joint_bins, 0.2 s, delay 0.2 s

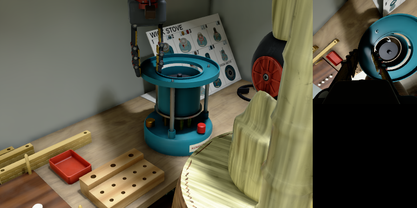R joints 23 1 32 103 -1 43 18, 477 -189 244, 0 -1 -100, -64 -77 1, 45. Torso joints 273. Camera -80 435 564, 57 -68 -46, -77 -64 -1

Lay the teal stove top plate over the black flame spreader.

128 128 128 128 128 128 128 109 128
